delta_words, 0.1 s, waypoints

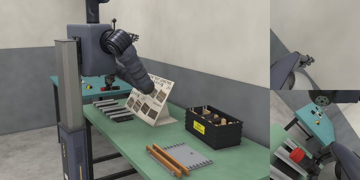R -182 468 1803, 10 96 25, -45 -18 87, 24, tips 16 28 124, 23 66 126, 7 66 126, -10 43 56, -22 42 51. L 7 127 1993, 96 24 -16, -17 1 -99, 96, tips 15 12 123, 21 -106 124, 4 -106 125, -13 -107 122, -28 -104 102. Base. Camera 637, 0 26 97, 100 1 0

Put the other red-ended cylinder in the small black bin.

R up 100 tipaway 0 close 15t503530488i498484495m499485494r500500500l500500500 L down 1 tipaway 0 B500500500
